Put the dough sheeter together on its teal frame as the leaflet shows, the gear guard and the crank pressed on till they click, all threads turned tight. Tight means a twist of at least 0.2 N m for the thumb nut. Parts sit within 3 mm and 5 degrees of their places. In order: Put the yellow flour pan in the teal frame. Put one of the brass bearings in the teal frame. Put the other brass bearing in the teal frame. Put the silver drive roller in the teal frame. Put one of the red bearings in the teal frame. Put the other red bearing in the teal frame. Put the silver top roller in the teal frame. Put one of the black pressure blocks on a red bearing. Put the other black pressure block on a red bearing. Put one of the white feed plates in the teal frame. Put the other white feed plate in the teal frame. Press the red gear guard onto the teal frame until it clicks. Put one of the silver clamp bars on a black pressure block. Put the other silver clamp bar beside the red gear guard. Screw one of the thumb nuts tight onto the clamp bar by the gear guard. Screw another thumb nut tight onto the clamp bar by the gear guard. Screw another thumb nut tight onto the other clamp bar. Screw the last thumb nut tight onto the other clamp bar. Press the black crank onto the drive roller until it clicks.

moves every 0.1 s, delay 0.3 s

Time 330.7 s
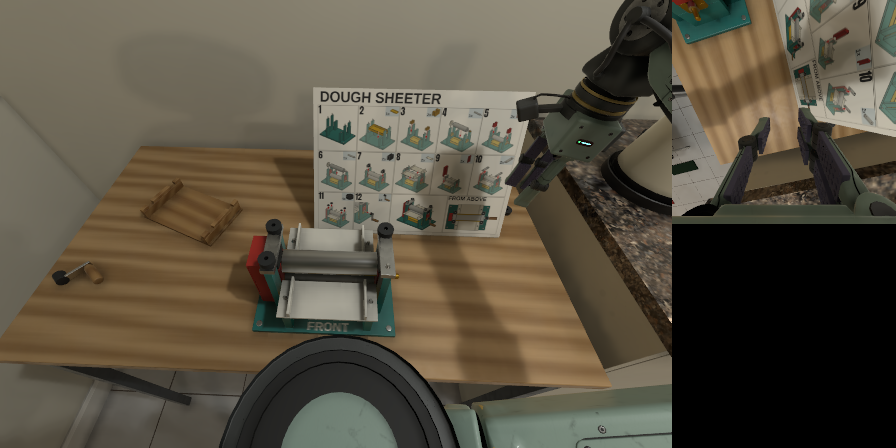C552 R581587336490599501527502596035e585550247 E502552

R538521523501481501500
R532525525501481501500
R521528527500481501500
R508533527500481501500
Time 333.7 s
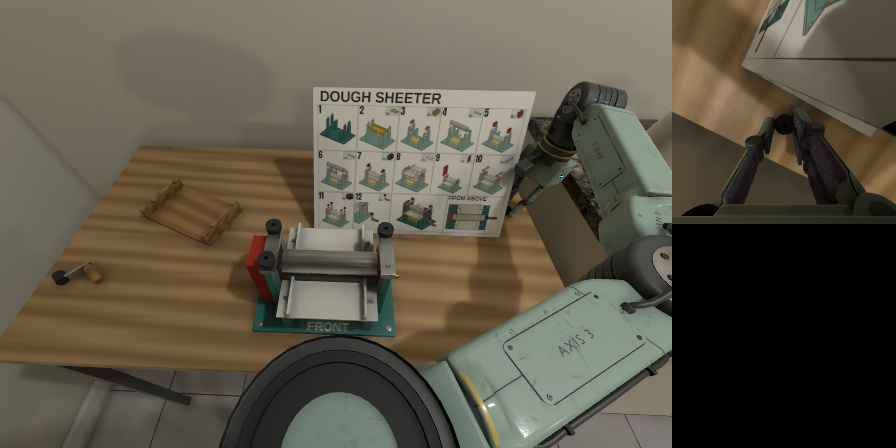C552 R602629362485599493457500590024e582572281 E502552

R503479495500497500500
R509467487500492500500
R513461480500487500500
R508460475500485500500
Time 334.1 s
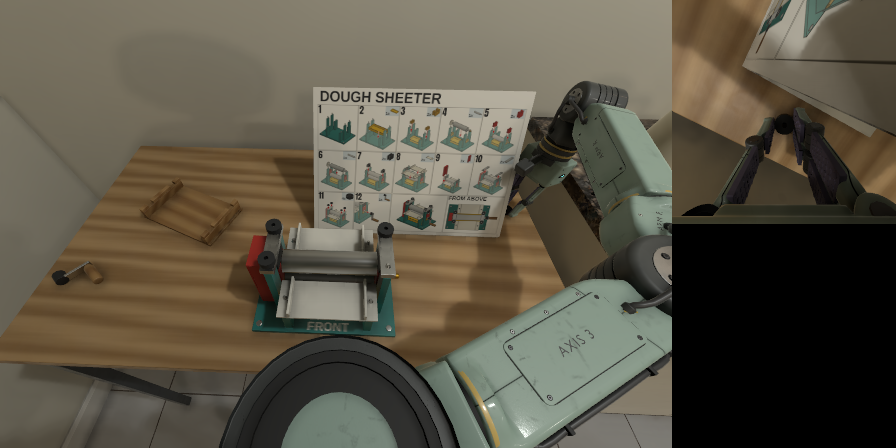C552 R602628362485599493456500590023e582571280 E502552

R499463472499483500500e503471477
R485469472499482501500e502470472
R474472472499482501500e503479471
R467476473499482501500
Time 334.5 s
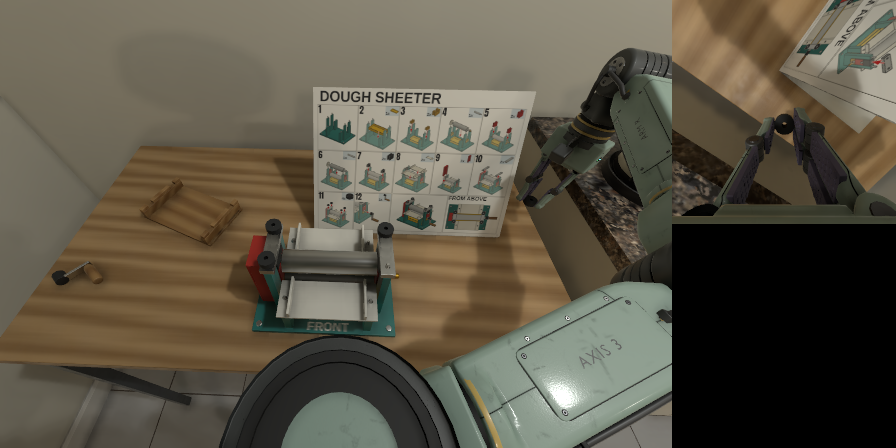C552 R606612354487599491441499581023e584563275 E502552

R462479474499482501500
R458480474499482501500
R457480476499483501500
R457480477499483501500
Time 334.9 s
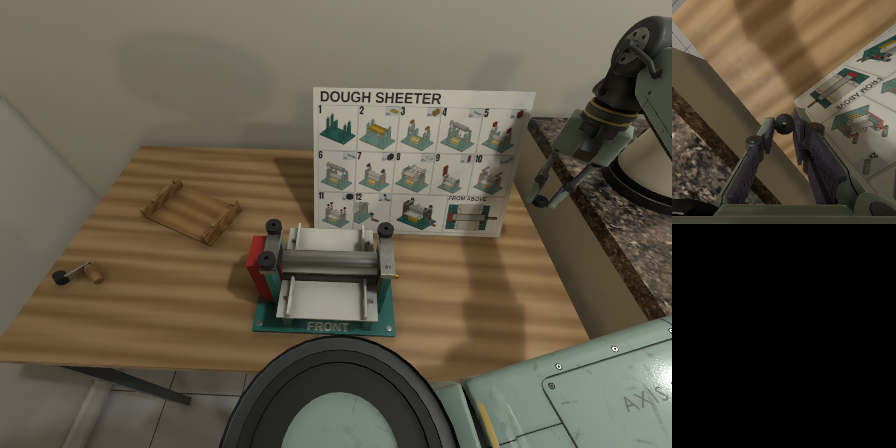C552 R597599342490599488422500562023e585553262 E502552

R457480477499483501500
R457480478499483502500
R455480479499482502500e496488491
R455481479499482501500
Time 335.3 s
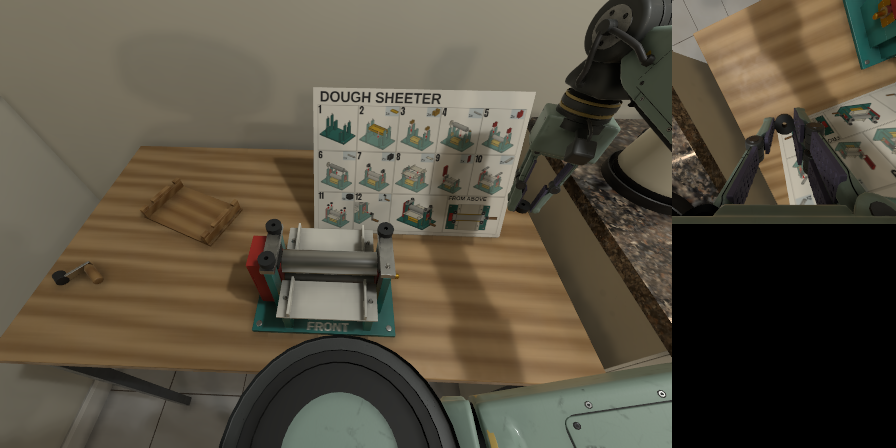C552 R578590331495599486408500539023e585548251 E502552

R454483479499483501500
R454486480499483501500
R453489479499482501500e497493503
R453493479499481501500e498494505
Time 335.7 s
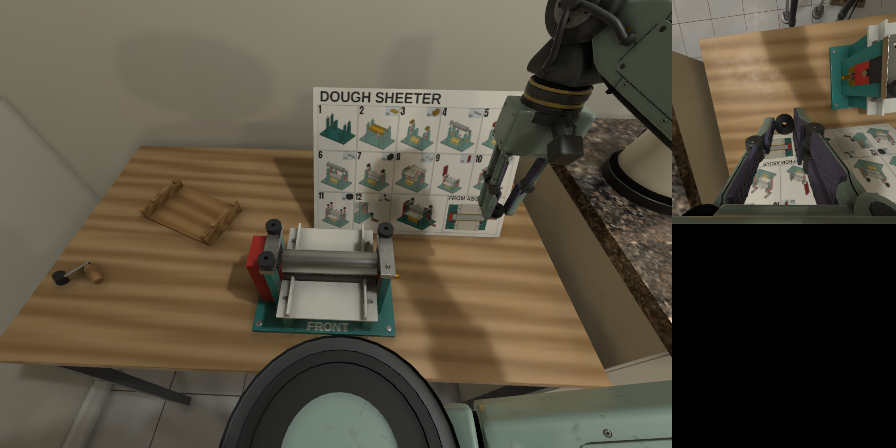C552 R559581322498599485401500513023e583543247 E502552

R454496479499481501500e498495508
R455501479499482502500e498496511
R456506480499483502500e498497513
R465513484500486501500
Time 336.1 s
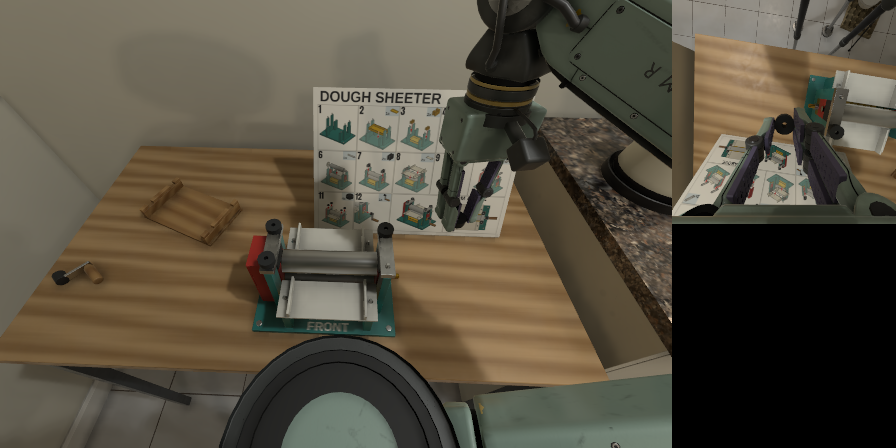C552 R539576312503599485401501486023e582540248 E502552

R475519488500490501500
R486518494500495502500
R494513498500498501500
R498508500
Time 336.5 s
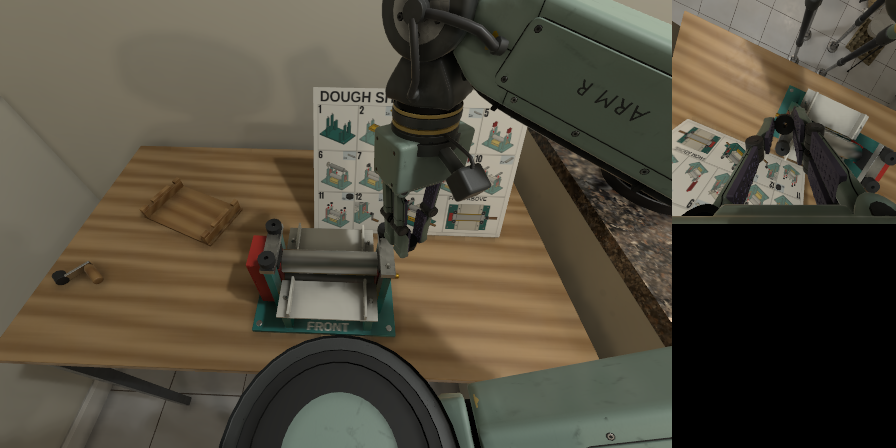C552 R521578304507599486408501461023e581538253 E502552

R499505500
hold
hold
hold
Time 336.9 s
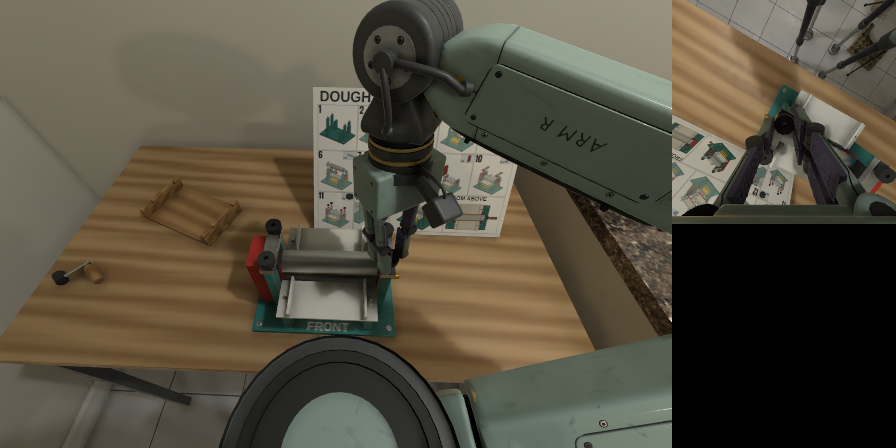C552 R517584302507599486410500457023e582541255 E502552

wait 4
R500503500
R500507500
R501507501e501501499
R501505501500501501500e500500497
R500504500500508501500
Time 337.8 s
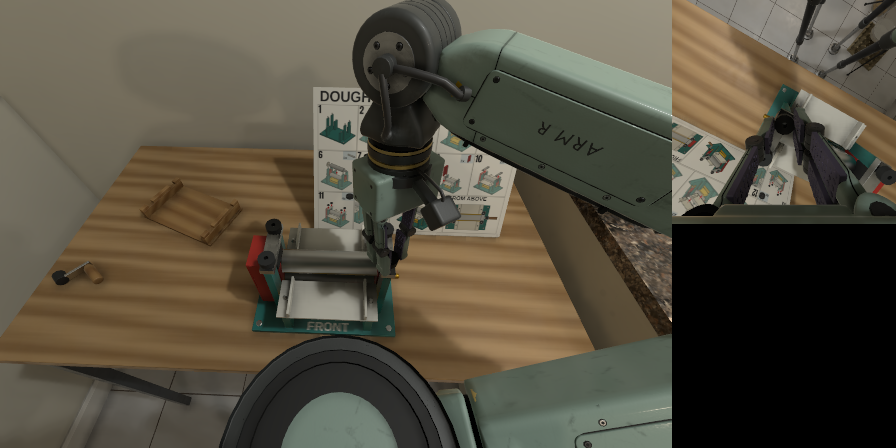C552 R517585302506599486410500457023e582541255 E502552

R500502500500516500500
R500502500500519500500
R500502500500519500500
R500502500500520500500e501502495
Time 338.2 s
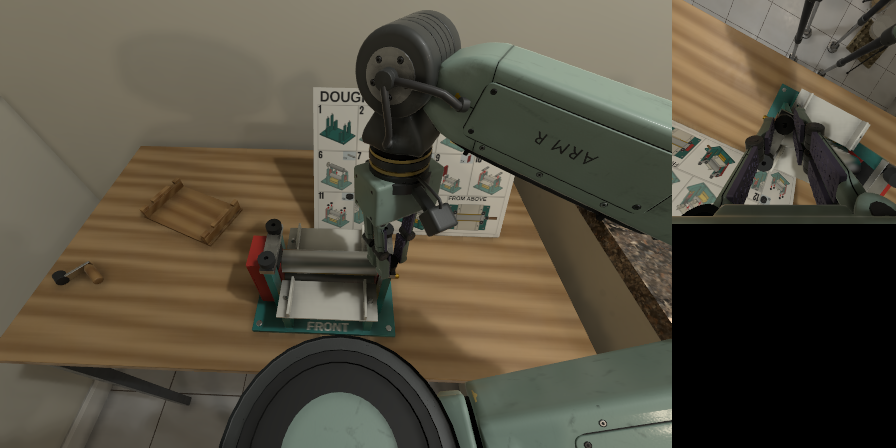C552 R517587303505599486408499461023e582541254 E502552

R500502500500520500500e503506497
R500502500500520500500
R500502500500520500500
R500502500500520500500e498497490
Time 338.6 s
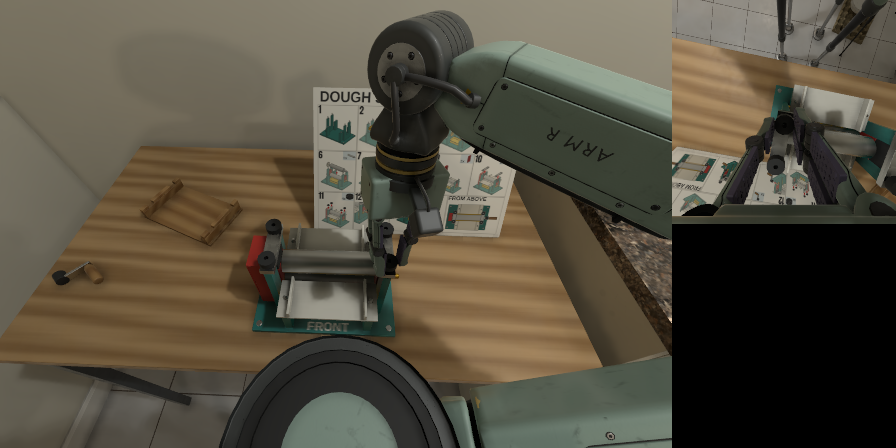C552 R518587303501599484401499489023e581540250 E502552

R500502500500520500500e502506496
R500502500500520500500
R500502500500519500500
R500502500500520500500
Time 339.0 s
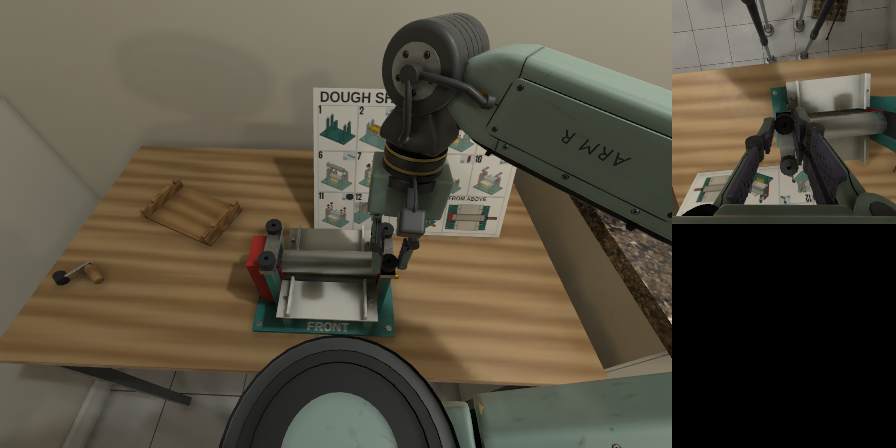C552 R518587303496599485402499519023e581539247 E502552

R500502500500520500500e500502493
R500502500500519500500e503509497
R500502500500519500500
R499502500500520500500
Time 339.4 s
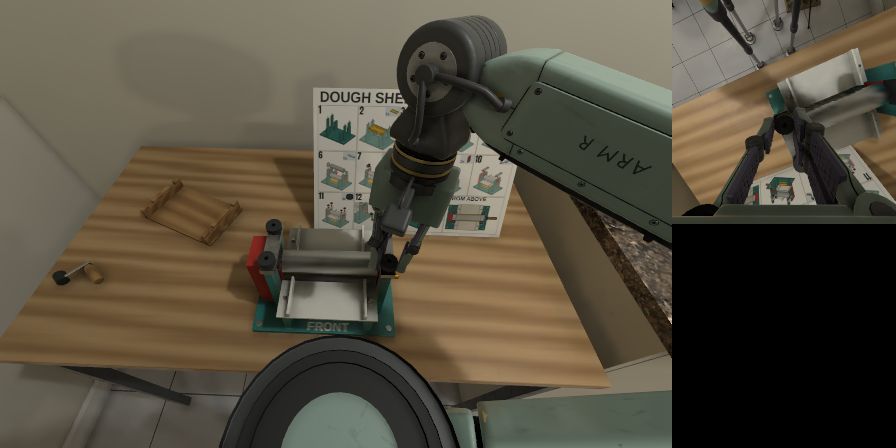C552 R518587303491599486412499547023e581539243 E502552

R499502500500520499500
R499502499499519500500e501504494
R499502500500518500500e504509496
R499502500500511500500
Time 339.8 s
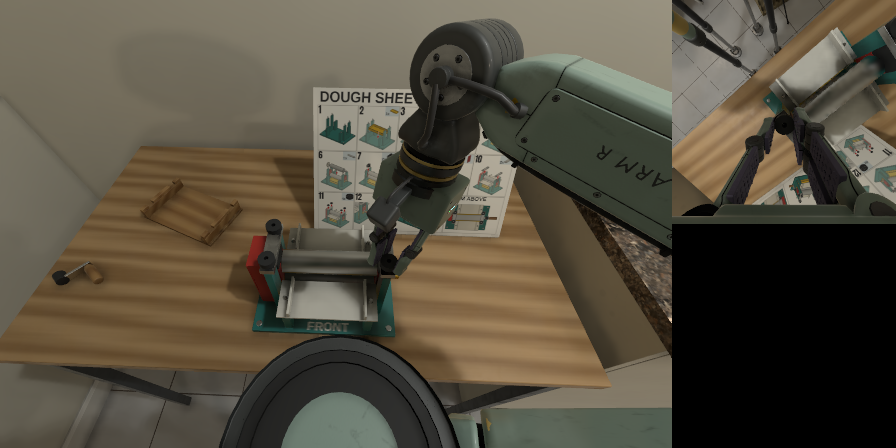C552 R518587302488599489429499571023e581539239 E502552

hold
R499502500500501500500
hold
R499501500500500500510
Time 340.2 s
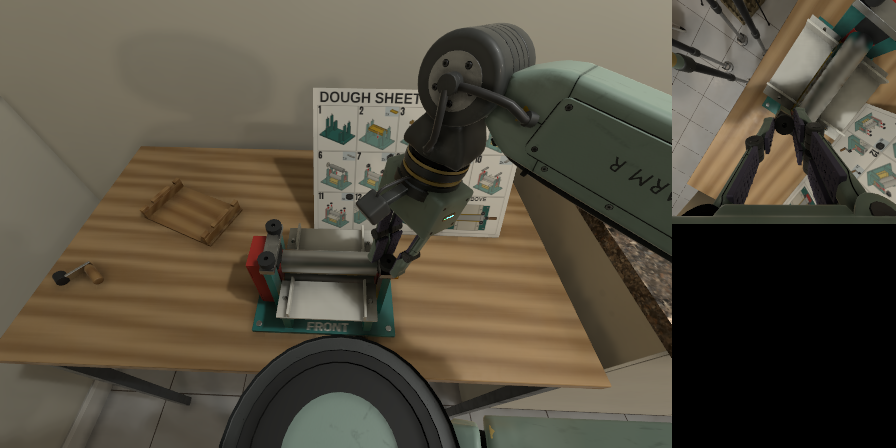C552 R518588302486599492448500586023e581540237 E502552

R499501500500501500506
R499500500500502499500
R500500499502501496500
R499501499504500493500e500500503
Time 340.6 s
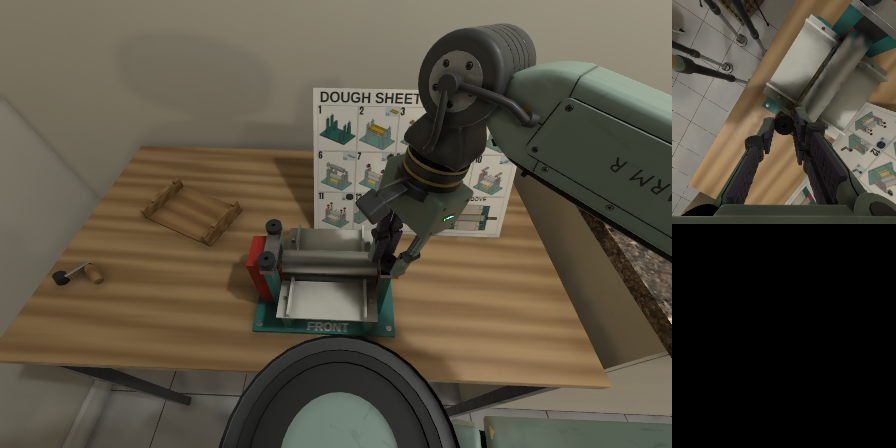C552 R518588302486599492449500586026e581540236 E502552

R499501500505500492500e503505509
R499501500505496492500
R499501500504477495500e505509512
R500500500501456499500e510522517
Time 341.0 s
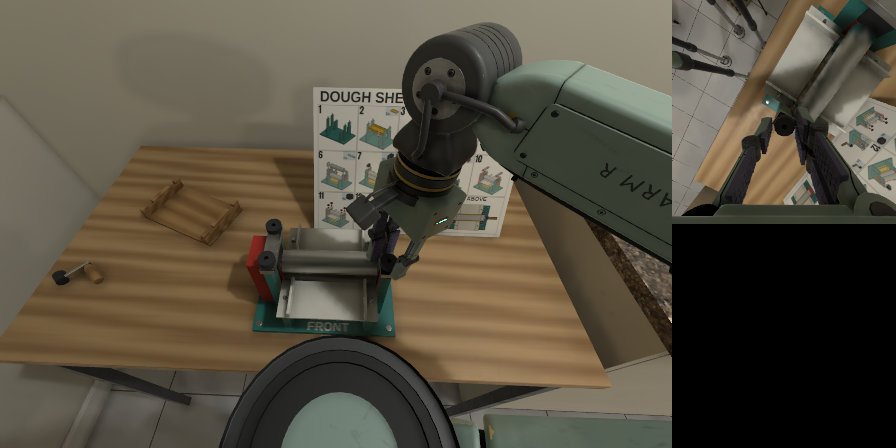C552 R518588302493600496450500587030e581539237 E502552

R500500500500447501500e511528520
R500500500500446501500e506517513
R500500500500445500500e501504505
R500500500500445500500e501503504
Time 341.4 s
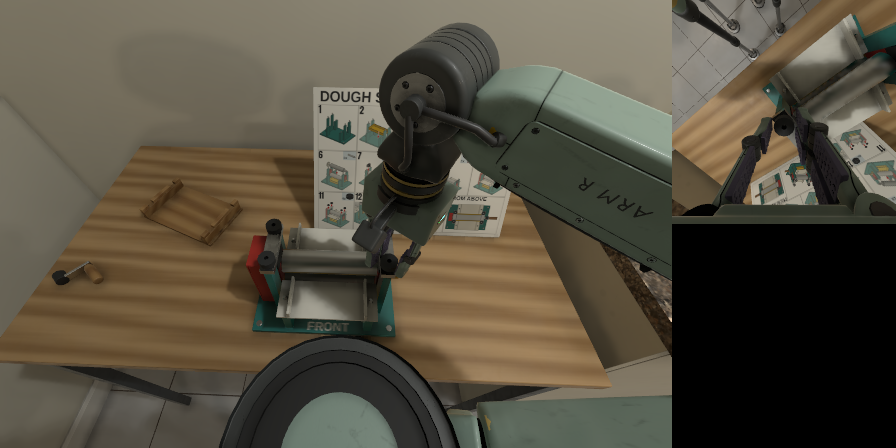C552 R518588302499600500417499556030e583544242 E502552

R500500500500445500500e502506506
R500500500500449500489e504516514
R500500500500468500500
R500501501500491500500
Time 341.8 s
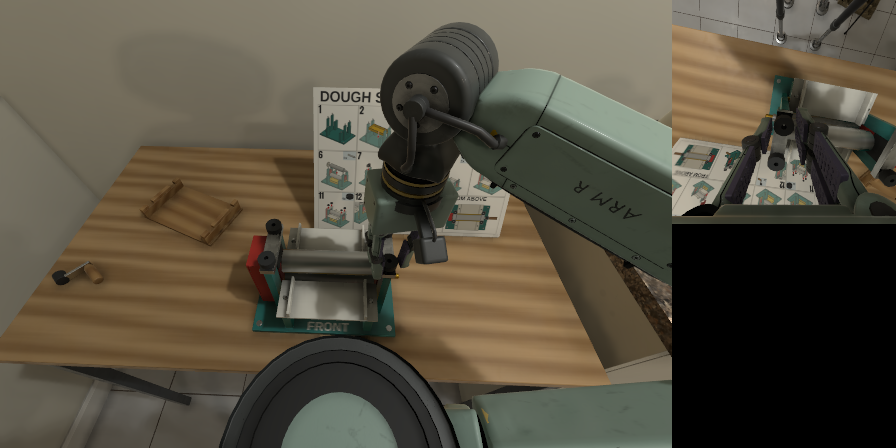C552 R518588302499600500403499477030e585549246 E502552

R499500500500520500500e497485489
R499501500500543500500
R499501500500553500500e487463471
R499501500500555500500
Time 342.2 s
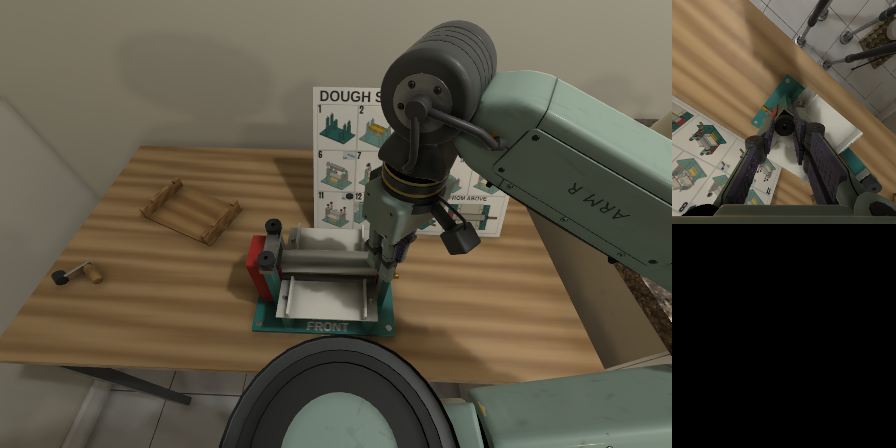C552 R518588302499600500416499446024e586554250 E502552

R499501500500554500500e489478484
R499501500500553500500e496493495
R499501500500554499500e500499501
R499501500500555499500e501502503
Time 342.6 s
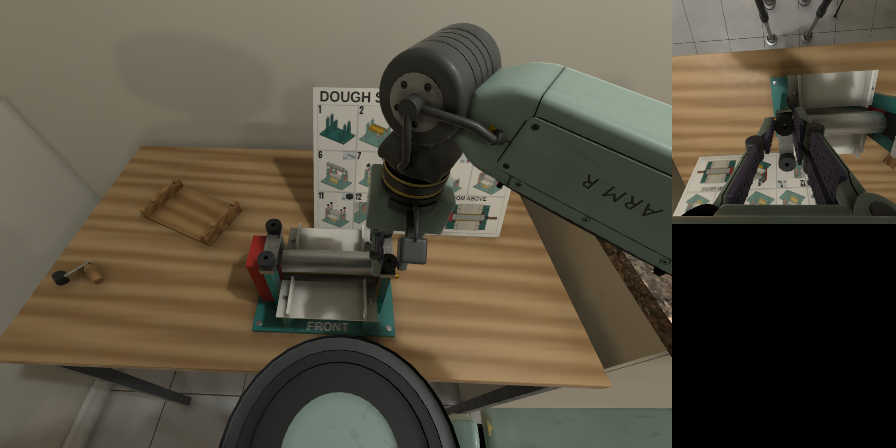C552 R518588302499600500402499521023e581540239 E502552

R499501500500554500500e502504502
R499501500499553500500e500500501
R499501500499552500500e500499501
R499501500500553500500e501502502
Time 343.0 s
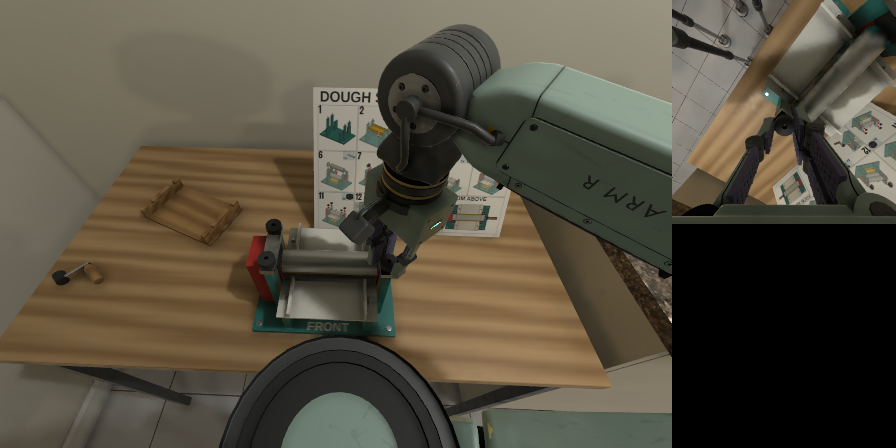C552 R518588302499600500449500586023e581539238 E502552

R500501500500554499500e502503503
R500501500500554499500e499499500
R500501500500553500500e497497498
R500501500500553500500e499500500
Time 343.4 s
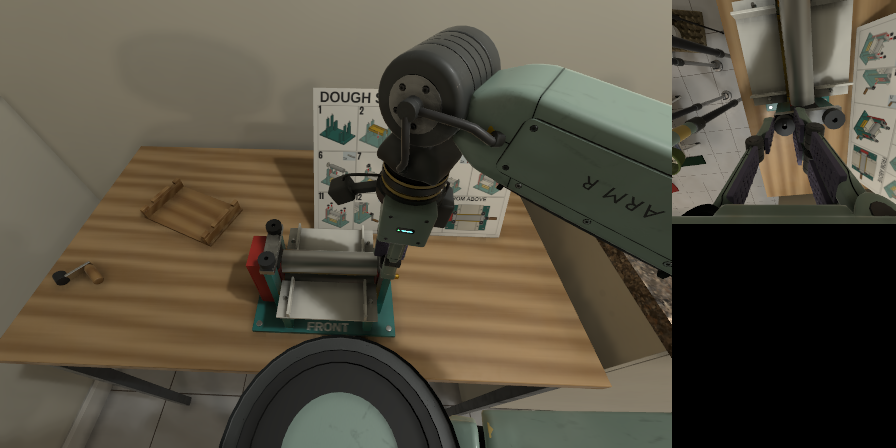C552 R517588302499600500528500596023e581539238 E502552

R500501500500553499500e502504504
R500501500499553499500e501501503
R500501500499554499500e499496499
R500501500500554499500e500499499
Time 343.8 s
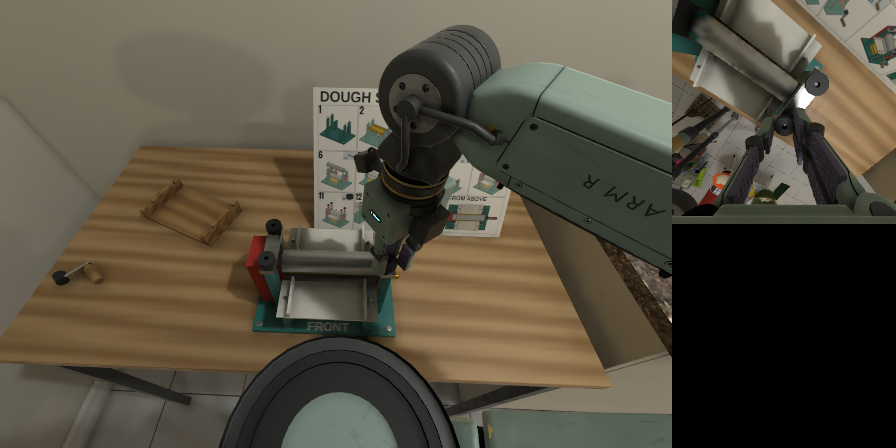C552 R517588302499600500589501546023e581538238 E502552

R500501500500554499500e501502502
R500501500500554499500e502503503
R500501500500554499500e500500500
R500501499499553500500e499499500
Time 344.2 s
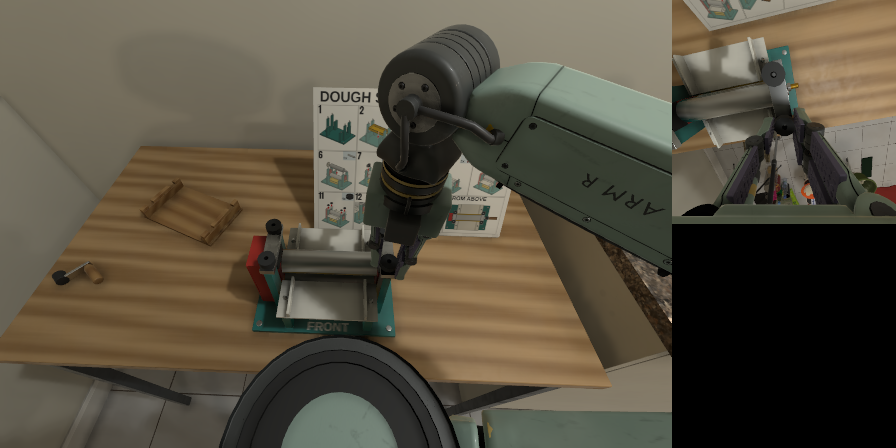C552 R517588302499600500594501466023e581538238 E502552

R500501499499554500500e501502501
R500501499499554499500e499497499
R500500499499554499500e498496499
R500500499499551499500e499498500
